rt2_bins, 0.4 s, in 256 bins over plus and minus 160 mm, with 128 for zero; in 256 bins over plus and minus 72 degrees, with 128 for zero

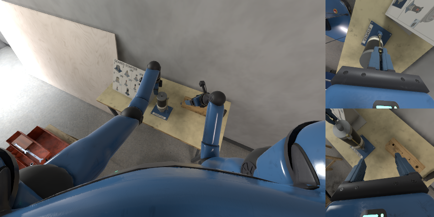R 525 -234 292, 56 22 -80, 40 -92 2, 80. L 646 3 241, 0 0 -100, 98 -18 0, 10. Base. Camera 100 -6 922, 51 -4 -86, -7 -100 0

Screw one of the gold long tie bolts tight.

0 128 128 128 128 128 128 39 128 128 128 128 128 43 188 128 128 128
